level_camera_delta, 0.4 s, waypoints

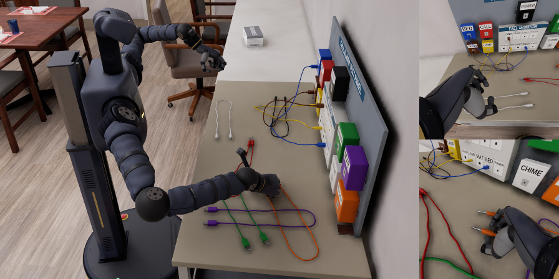R 155 936 1028, -13 87 47, 96 0 27, 14, tips 18 26 107, 18 67 108, 6 43 75, -10 40 67, -21 39 59. L -7 717 1545, 9 87 -49, -98 -1 -19, 14, tips 17 -26 107, 18 -68 108, 6 -44 74, -10 -40 66, -21 -39 59. Base. Camera 941, -2 57 82, 100 4 0

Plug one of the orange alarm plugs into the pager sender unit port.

R500508499500500500501t500500500i500500500m500500500r500500500l500500500 L500500500500500500501t500500500m500500500r500500500l500500500
